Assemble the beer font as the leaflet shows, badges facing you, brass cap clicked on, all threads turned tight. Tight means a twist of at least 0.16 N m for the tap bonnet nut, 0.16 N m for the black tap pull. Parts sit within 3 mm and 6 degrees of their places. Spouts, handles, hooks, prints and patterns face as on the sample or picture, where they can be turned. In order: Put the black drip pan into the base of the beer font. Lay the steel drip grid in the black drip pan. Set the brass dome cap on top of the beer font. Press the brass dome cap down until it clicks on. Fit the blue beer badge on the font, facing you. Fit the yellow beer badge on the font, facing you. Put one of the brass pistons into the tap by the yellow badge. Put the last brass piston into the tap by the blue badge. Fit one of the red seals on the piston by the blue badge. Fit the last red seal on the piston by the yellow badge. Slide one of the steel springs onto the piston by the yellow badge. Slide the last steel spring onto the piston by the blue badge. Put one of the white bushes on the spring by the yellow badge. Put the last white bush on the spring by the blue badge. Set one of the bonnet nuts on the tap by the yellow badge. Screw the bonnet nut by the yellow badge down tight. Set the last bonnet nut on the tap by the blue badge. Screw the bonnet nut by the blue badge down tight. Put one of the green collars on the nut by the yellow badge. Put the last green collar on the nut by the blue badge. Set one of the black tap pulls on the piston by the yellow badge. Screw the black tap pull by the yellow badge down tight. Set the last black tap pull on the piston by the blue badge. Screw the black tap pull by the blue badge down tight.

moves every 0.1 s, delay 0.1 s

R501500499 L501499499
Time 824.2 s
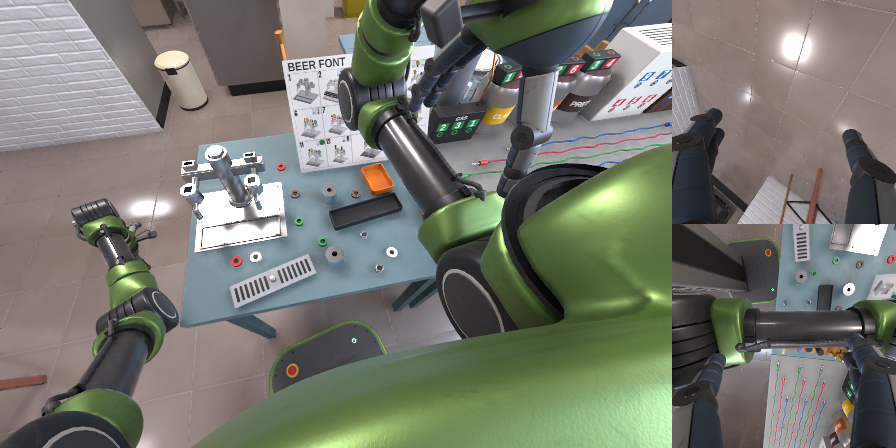C560 R535549303500600499461501592126t500425646i512574647m488574647e517571354 L334696340467588535531545416126t500575645i512426647m488426647e404634269 E477560

R501499499 L501498499
R501496499e500498500 L501496499e499495501
R501492499e500494500 L500492499e499491501
R501488499e500490500 L500487499e499486502
R501484499e500486500 L500483499e499482502
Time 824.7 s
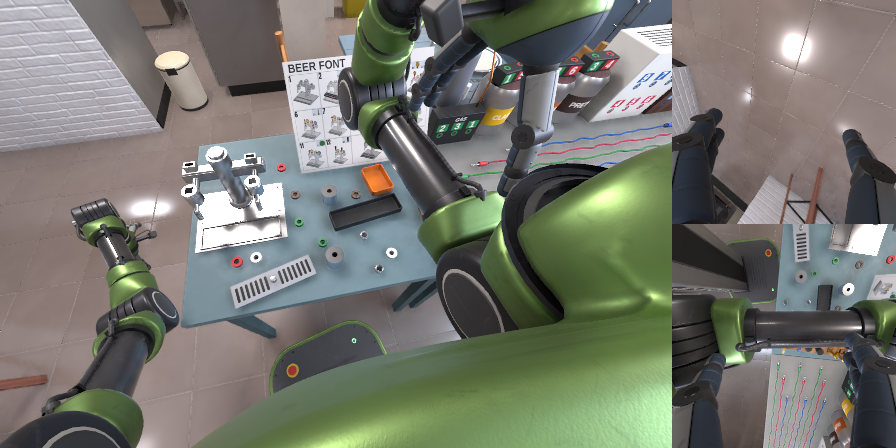C560 R535549303500600499461501592126t500425646i512574647m488574647e517570354 L334696340467588535531545416126t500575645i512426647m488426647e404634269 E477560

R501479499e500482500 L501478500e499478502
R501475499e500478500 L501475500e499475502
R501472499e500474500 L501471500e499474501
R501470499e500472500 L501469499e499474501
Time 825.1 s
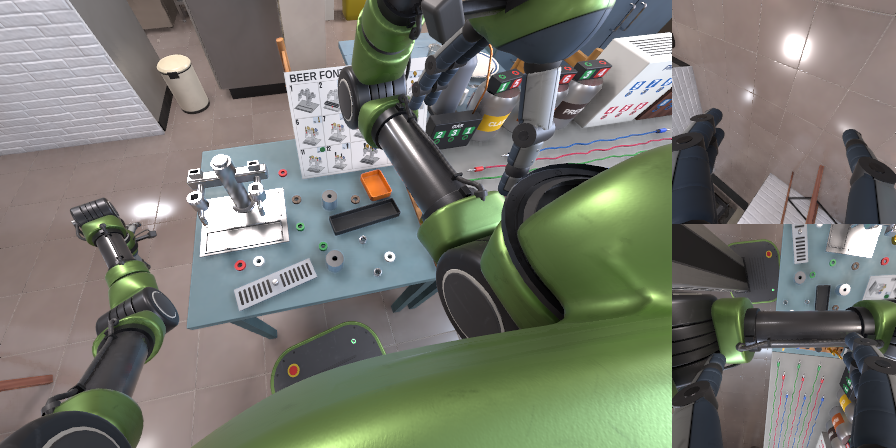C560 R535548303500600499461501592126t500425646i512574647m488574647e517570354 L334695340467588535531545416126t500575645i512426647m488426647e404634269 E477560

R501472499e500474500 L501471499e499474501
R501473499e500476500 L501472499e499474501
R501475499e500477500 L500474499e499474501
R501476499e499479500 L500475499e499474501
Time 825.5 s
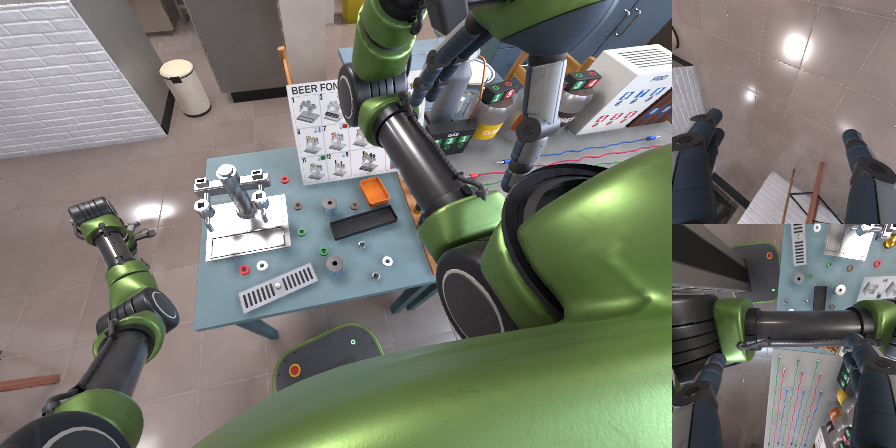C560 R535547303500600499461501592126t500425646i512574647m488574647e517568354 L335694340467588535531545416126t500575645i512426647m488426647e404634269 E477560

R501476499e499478500 L500476499e499474501
R501475499e499478500 L501474499e499474501
R501475499e500478500 L501474499e499473502
R501475498e500477500 L501473500e499473502
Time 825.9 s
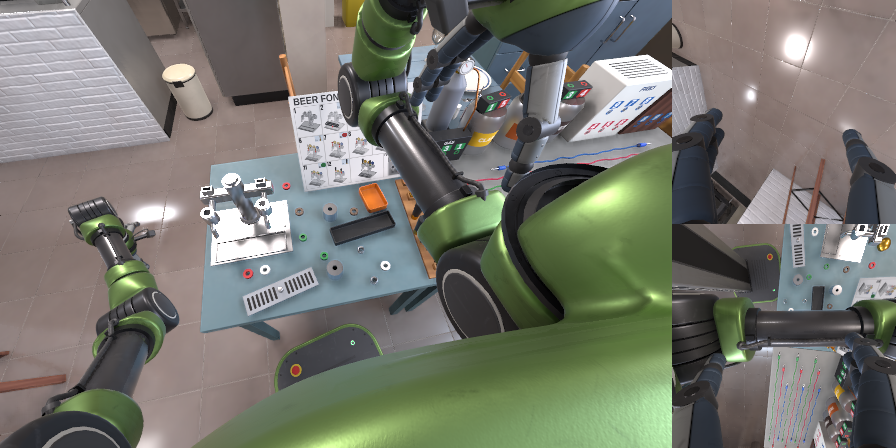C560 R535547303500600499461501592126t500425646i512574647m488574647e517568354 L334694340467588535531545416126t500575645i512426647m488426647e404634269 E477560

R501475498e500478500 L501475500e499473502
R501476499e500478500 L501475500e499474502
R501476499e500478500 L501475499e499474501
R501476499e500479500 L501475499e499474501
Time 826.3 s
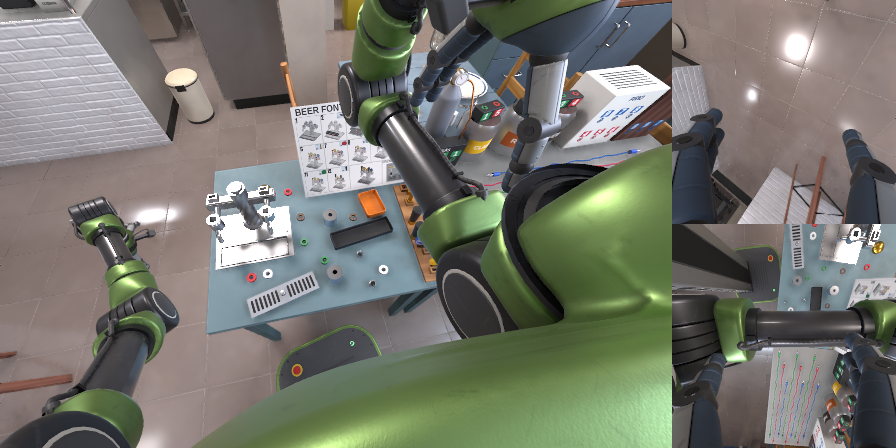C560 R535547303500600499461501592126t500425646i512574647m488574647e517570354 L335694340467588535531545416126t500575645i512426647m488426647e404635269 E477560

R501475499e500478500 L500475499e499473501
R501475499e500478500 L500475499e499473502
R501476499e500478500 L500474499e499473502
R501476499e500478500 L501474499e499473501
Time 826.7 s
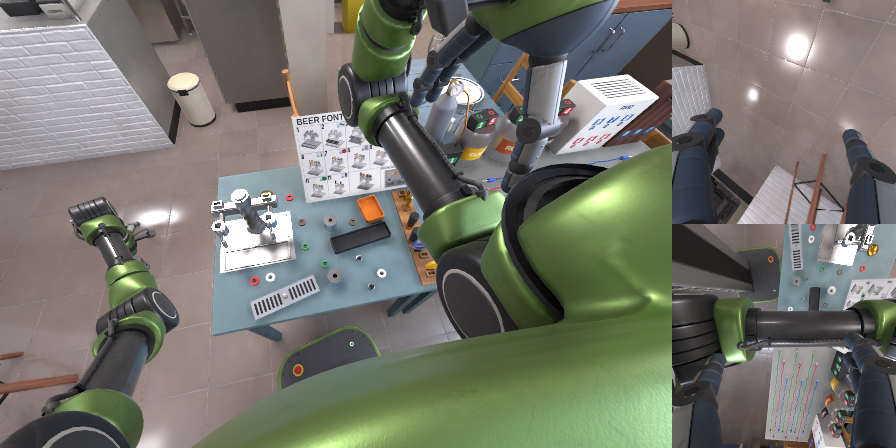C560 R535547303500600499461501592126t500425646i512574647m488574647e517570354 L334694340467588535531545416126t500575645i512426647m488426647e404635269 E477560

R501474499e500476500 L501473499e499473501
R501474499e500476500 L501473499e499473501
R501474499e500477500 L501474499e499473502
R501474499e500477500 L501473499e499473502
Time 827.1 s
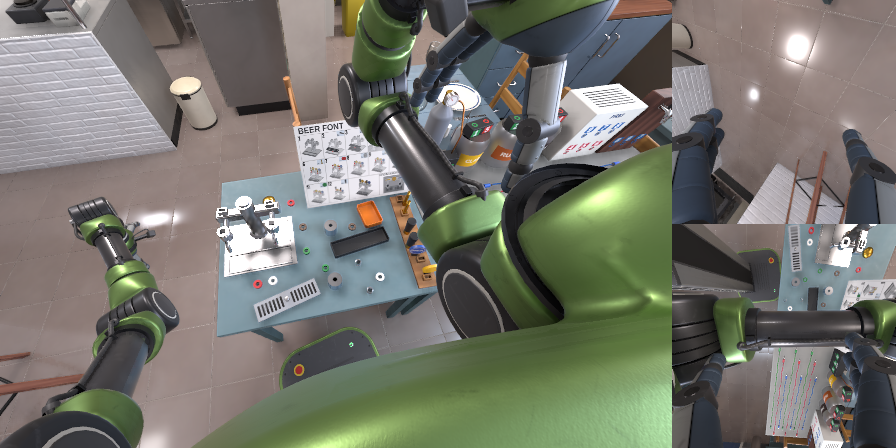C560 R535547303500600499461501592126t500425646i512574647m488574647e517569354 L334694340467588535531545416126t500575645i512426647m488426647e404634269 E477560

R501475499e500477500 L501474499e499473502
R501474498e500476500 L501473499e499473502
R501475498e500478500 L501475499e499473502
R501475498e500477500 L501474499e499473502
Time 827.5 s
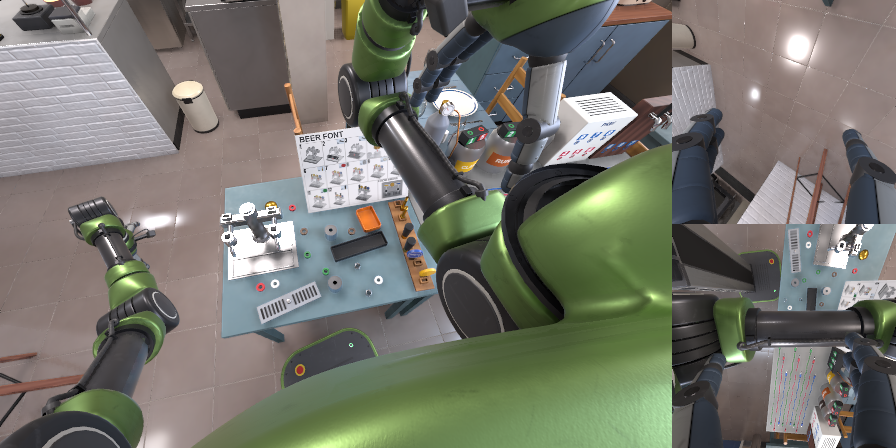C560 R535547303500600499461501592126t500425646i512574647m488574647e517569354 L334694339467588535531545416126t500575645i512426647m488426647e404634269 E477560

R501475499e500478500 L501474499e499473502
R501475499e500478500 L501474499e499473502
R501474499e500477500 L501474499e499473502
R501475499e500478500 L501475499e499473502
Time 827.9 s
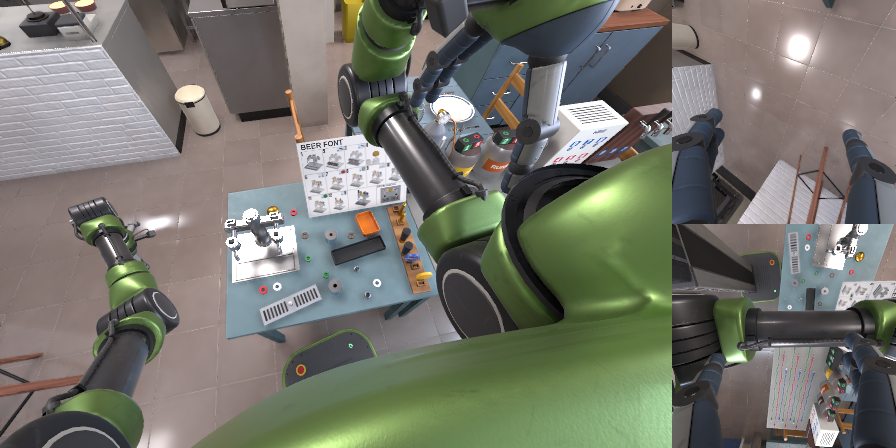C560 R535547303500600499461501592126t500425646i512574647m488574647e517570354 L335694339467588535531545416126t500575645i512426647m488426647e404635269 E477560

R501474499e500477500 L501473499e499473502
R502475499e500478500 L501474499e499472502
R502473499e500476500 L500472499e499471502
R502474498e500476500 L501473499e498471502
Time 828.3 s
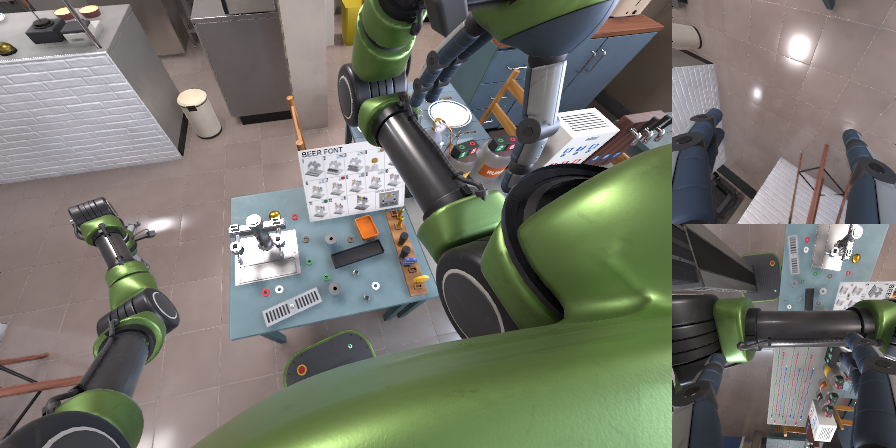C560 R535547303500600499461501592126t500425646i512574647m488574647e517569354 L335694339467588535531545416126t500575645i512426647m488426647e404634269 E477560

R501475498e499478500 L501474500e498471502
R501478499e499481499 L501477499e499472502
R501482499e499485499 L501482499e498474502
R501487499 L501486499e498480502
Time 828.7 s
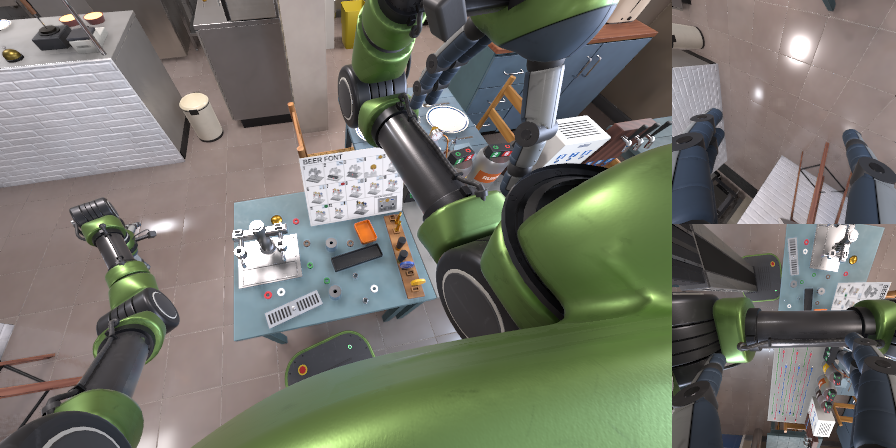C560 R535548303500600499461501592126t500425646i512574647m488574647e517570354 L334695340467588535531545416126t500575645i512426647m488426647e404634269 E477560

R501492499 L501491499e499488502
hold
hold
hold
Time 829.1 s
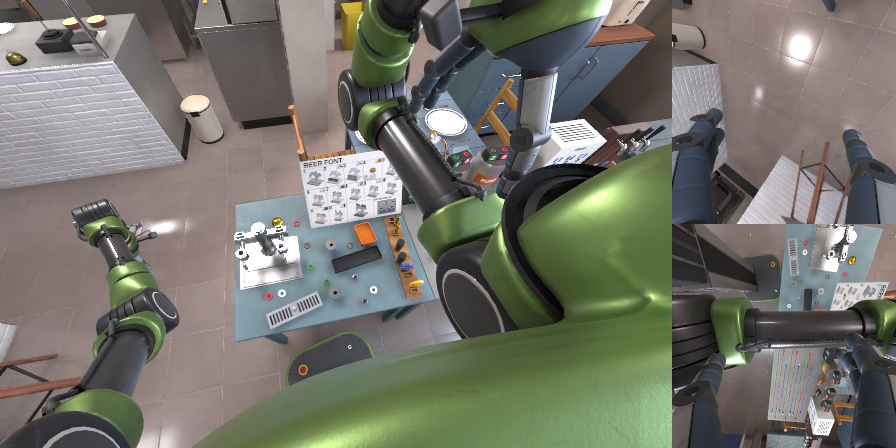C560 R535549303500600499461501592126t500425646i512574647m488574647e517571353 L335696339467588535531545416126t500575645i512426647m488426647e404634269 E477560

R501498499499500500500
R501495501495501499500 L501498499
R502490504489502496500
R502483509480503493500
R503478514471504491500
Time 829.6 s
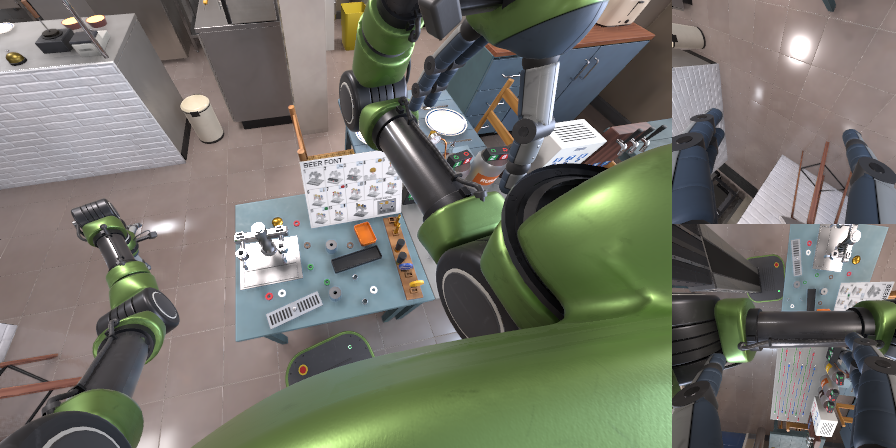C560 R535546305504599487463513592126t500425646i512574647m488574647e519574354 L335696340467588535531545416126t500575645i512426647m488426647e404634269 E477560

R503471520462505489500
R503467525455506487500
R503464530451506486500
R503463535449506486500
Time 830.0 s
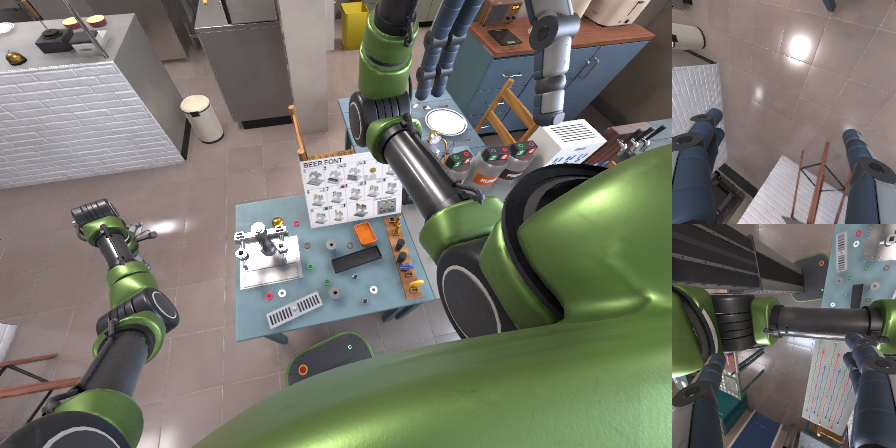C560 R536536310513583446472555579126t500425646i512574647m488574647e525587353 L335696340467588535531545416126t500575645i512426647m488426647e404634269 E477560

R503464542449506487500
R503465548448506488500
R503469557448506489500
R503473564448505490500
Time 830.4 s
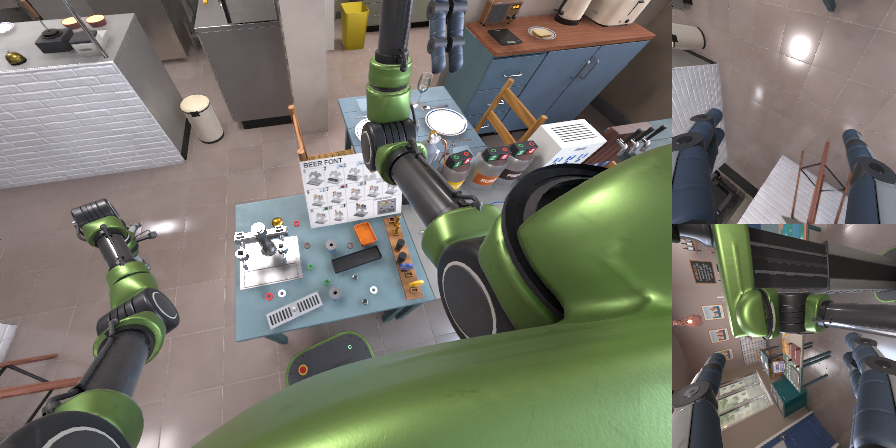C560 R537521328517525405490597524126t500425646i512574647m488574647e532602349 L335696339467588535531545416126t500575645i512426647m488426647e404634269 E477560

R504479571449505491500
R505486575450505492500
R506494577452505493500
R508501578454505494500
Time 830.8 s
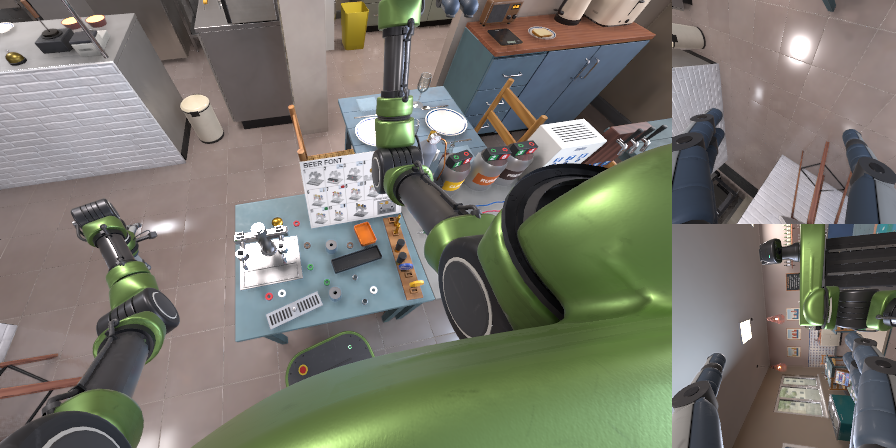C560 R538514351511471405498596471126t500425646i512574647m488574647e538615343 L335696339467588535531545416126t500575645i512426647m488426647e404634268 E477560

R510509577456504495500
R511516575458504496500
R512523573459503497500
R514529571460504497500
